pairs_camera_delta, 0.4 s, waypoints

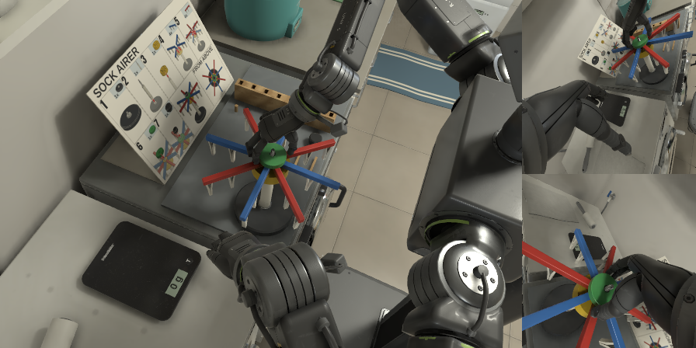R 25 -41 862, -7 55 83, -96 18 -19, 61, tips 13 3 105, 20 77 106, 5 77 105, -8 35 48, -18 35 43. L -19 145 617, -3 61 79, 51 69 -51, 81, tips 13 10 103, 18 -89 104, 3 -90 105, -11 -90 102, -24 -88 86. Base. Camera 939, 7 -55 -83

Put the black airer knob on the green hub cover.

R: position x=+0 y=-3 z=-4 grip=+6 thumb thumb_x=+0 thumb_y=-4 thumb_z=+0 index index_x=+0 index_y=+2 index_z=+0 middle middle_x=+0 middle_y=+3 middle_z=+0 ring ring_x=+0 ring_y=-3 ring_z=+6 little little_x=+0 little_y=-1 little_z=+5 | L: thumb thumb_x=+0 thumb_y=+0 thumb_z=+0 | base forward=+0 left=+0 turn_left=+0.0
